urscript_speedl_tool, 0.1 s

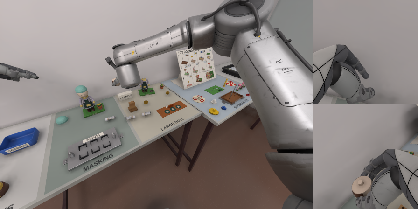R -213 272 542, -74 57 35, 43 1 90, 41, tips 14 21 134, 26 78 135, 7 78 135, -11 47 60. L -539 194 444, 51 57 65, 79 -1 -61, 12, tips 15 -31 134, 17 -71 136, 7 -47 80, -10 -44 71. Base. Camera 464, 0 62 78, 100 0 0

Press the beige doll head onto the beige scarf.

speedl(in_tool([-0.024, 0.139, -0.024, -0.56, 0.03, 0.42]), a=5) # right
rq_move(191) # right
set_thumb([0.000, 0.000, 0.000]) # right
set_index([0.000, 0.000, 0.000]) # right
set_middle([0.000, 0.000, 0.000]) # right
set_ring([0.000, 0.000, 0.000]) # right
speedl(in_tool([0.000, 0.000, 0.000, 0.00, 0.00, 0.00]), a=5) # left
rq_move(224) # left
set_thumb([0.000, 0.000, 0.000]) # left
set_index([0.000, 0.000, 0.000]) # left
set_middle([0.000, 0.000, 0.000]) # left
set_ring([0.000, 0.000, 0.000]) # left
set_base([0.000, 0.000, 0.00])
